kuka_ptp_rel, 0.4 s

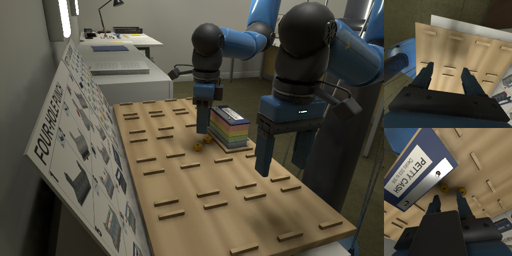R joints -35 5 94 0 -99 -115, 398 9 74, 0 0 -100, 50 86 0, 41. L joints 16 -7 116 0 -109 -106, 369 301 120, 0 0 -100, 100 0 0, 68. Torso joints 710. Base. Camera 667 635 372, -32 -85 -41, -94 34 3

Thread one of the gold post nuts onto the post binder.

R: PTP_REL {A1 -1.03, A2 -1.64, A3 -0.30, A4 0.00, A5 1.93, A6 1.03}
